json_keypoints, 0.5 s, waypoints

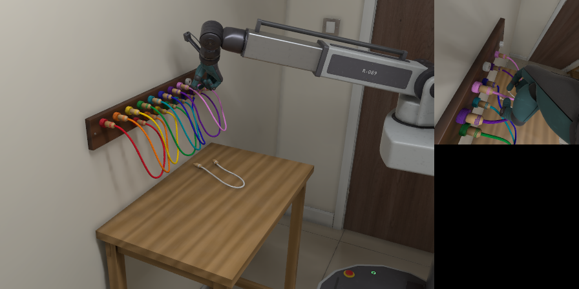R 746 218 315, 45 22 -87, -17 -93 -32, 1, tips 13 33 104, 19 64 104, 7 33 71, -7 28 65, -17 31 57. Base. Camera 92 1529 784, 37 -83 -42, -91 -41 1
{"arm": {"points": [692.6, 192.4, 419.3, 748.0, 228.0, 318.4, 744.6, 208.9, 311.8], "thumb": [13.1, 32.7, 104.4], "index": [18.8, 63.5, 104.1], "middle": [6.9, 32.9, 70.9], "ring": [-7.5, 28.1, 65.4], "little": [-17.1, 30.7, 56.9]}, "base": [0.0, 0.0, 0.000]}

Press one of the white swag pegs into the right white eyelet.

{"arm": {"points": [594.6, 194.1, 346.8, 648.7, 221.3, 242.0, 641.8, 191.3, 235.4], "thumb": [17.2, 25.8, 104.0], "index": [17.3, 69.3, 104.6], "middle": [6.3, 35.8, 82.6], "ring": [-8.4, 30.6, 76.2], "little": [-17.2, 30.6, 67.3]}}
